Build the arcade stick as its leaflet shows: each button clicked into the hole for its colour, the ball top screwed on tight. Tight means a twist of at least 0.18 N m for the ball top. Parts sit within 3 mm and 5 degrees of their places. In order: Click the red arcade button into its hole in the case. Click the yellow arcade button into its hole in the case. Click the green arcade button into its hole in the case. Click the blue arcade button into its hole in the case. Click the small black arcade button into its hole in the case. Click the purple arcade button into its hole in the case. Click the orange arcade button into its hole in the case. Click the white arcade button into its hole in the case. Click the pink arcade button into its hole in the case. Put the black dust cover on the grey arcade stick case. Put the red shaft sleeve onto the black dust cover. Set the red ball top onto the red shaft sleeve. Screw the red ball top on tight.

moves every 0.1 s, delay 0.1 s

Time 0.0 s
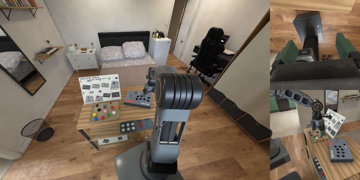C542 R534626374500600501592500540094e530543296

hold
B499500504
B498500514
B496500528
R499500500 B494500542
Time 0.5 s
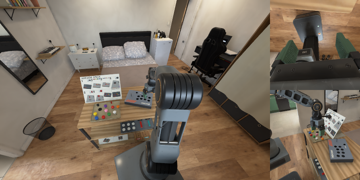C542 R534626374500600501592500540094e530543296

B492500554
B491499564
B490499571
R499500500 B489499575
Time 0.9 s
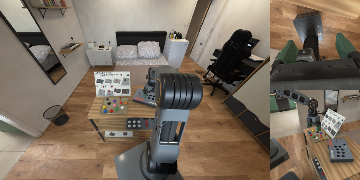C542 R534626374500600501592500540094e530543296

B489499578
B489499578
B489499575
B490499569
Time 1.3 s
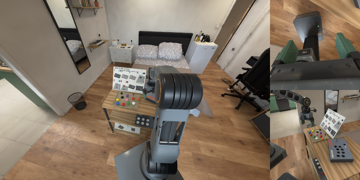C542 R534626374500600501592500540094e530543296

B491499560
B493499549
R501500500 B495500537
B497500524
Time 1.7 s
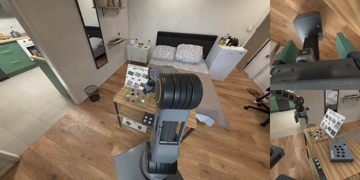C542 R534626374500600501592500540094e531543297

hold
R501500500 B509500504
B524500505
B540500511
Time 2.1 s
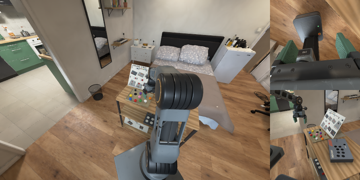C542 R534626374500600501592500540094e530543296

B550501516
B554501517
B552501515
B542500511
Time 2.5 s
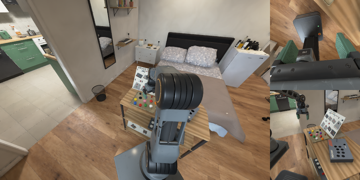C542 R534626374500600501592500540094e532543294

R501499499 B527500508
B512500502
B503500494
B502500482
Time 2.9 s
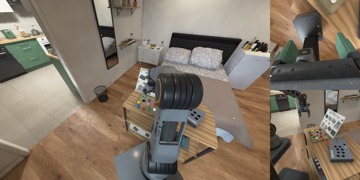C542 R534626374500600501592500540094e530543296

B505500470
B507500459
R501500501 B508500450
B510499442
